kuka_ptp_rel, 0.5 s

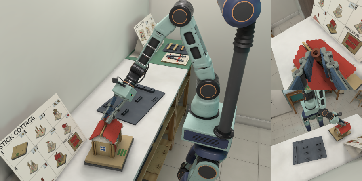R joints -10 19 -6 134 92 46 37, 447 227 208, 28 72 -63, 93 -37 -1, 20. Torso joints 428. Base. Camera -66 1172 1023, 31 -79 -53, -93 -36 0

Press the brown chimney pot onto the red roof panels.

PTP_REL {A1 -0.01, A2 -0.75, A3 -0.02, A4 0.04, A5 -0.70, A6 -0.02, A7 0.92}
GRIP(0.0)
